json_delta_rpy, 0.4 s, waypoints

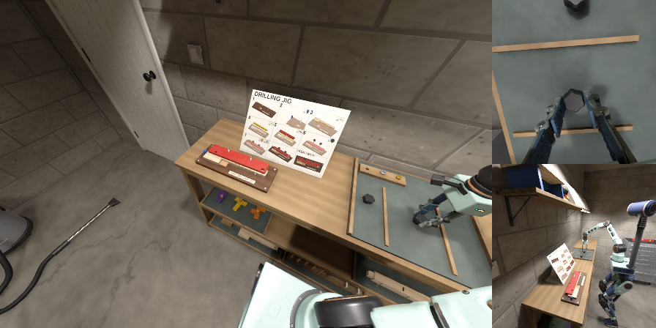R 481 -282 55, 0 0 -100, 98 18 0, 35. Base. Camera -9 169 608, 59 30 -75, 45 -89 0

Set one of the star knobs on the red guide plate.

{"arm": {"position": {"x": -1.1, "y": 65.3, "z": 57.1}, "rotation": {"roll": -0.2, "pitch": 0.1, "yaw": 8.3}, "grip": 0.18}, "base": {"forward": 0.0, "left": -0.1, "turn_left": 0.0}}
